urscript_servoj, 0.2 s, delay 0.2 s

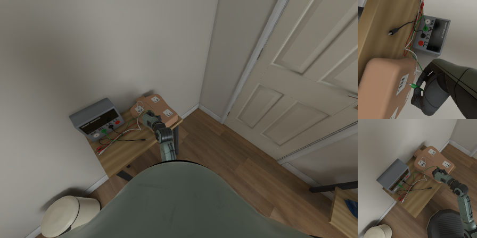R joints -11 -4 126 22 -55 -94, 609 148 117, 89 -15 -42, 17 99 0, 0, tips 23 44 128, 25 67 130, 8 55 74, -14 52 66. Torso joints 557. Base. Camera 104 -2 749, 60 -2 -80, -3 -100 0
servoj([-0.1905, -0.0731, 2.2049, 0.3858, -0.9640, -1.6444])
rq_move(255)
set_thumb([0.023, 0.044, 0.128])
set_index([0.025, 0.067, 0.130])
set_middle([0.008, 0.055, 0.074])
set_ring([-0.014, 0.052, 0.066])
set_torso([0.557])
set_base([0.000, 0.000, 0.0000])

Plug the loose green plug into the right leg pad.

servoj([-0.1941, -0.0732, 2.1919, 0.3855, -0.9510, -1.6462])
set_thumb([0.024, 0.055, 0.122])
set_index([0.027, 0.057, 0.124])
set_middle([0.008, 0.054, 0.075])
set_base([0.000, 0.000, 0.0003])
